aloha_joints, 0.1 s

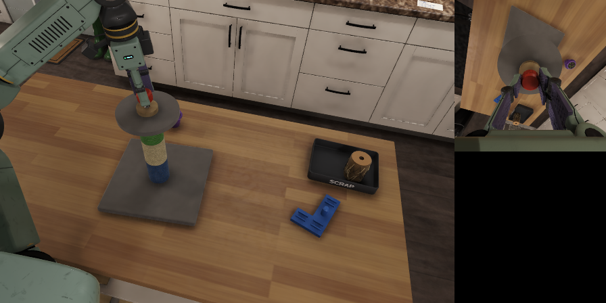R joints -45 124 59 82 55 114 -169, 656 -77 326, 6 -9 -99, 93 38 2, 32. Torso joints 618. Base. Camera 82 -333 806, 67 7 -74, 14 -99 4
[-0.783, 2.162, 1.025, 1.437, 0.961, 1.986, -2.948, 0.27, 0.618, 0.000, 0.000, 0.000]

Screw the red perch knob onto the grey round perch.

[-0.776, 2.151, 1.026, 1.442, 0.968, 1.994, -2.903, 0.25, 0.618, 0.000, 0.000, 0.000]
